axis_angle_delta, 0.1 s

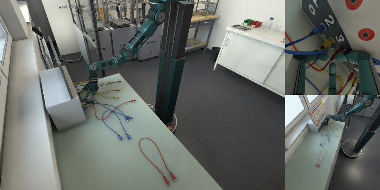R 710 89 50, 63 0 -78, 38 -87 31, 21, tips 0 -20 136, 16 9 136, -16 9 136. Base. Camera 748 990 792, -38 -66 -64, -88 48 2

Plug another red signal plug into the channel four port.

position: -0.1 0.0 0.0; rotation: -0.87 0.38 0.30 0.1; gripper: 2.2; thumb: 0.0 -0.1 0.0; index: 0.0 0.0 0.0; middle: 0.0 0.0 0.0
base: 0.0 0.0 0.0
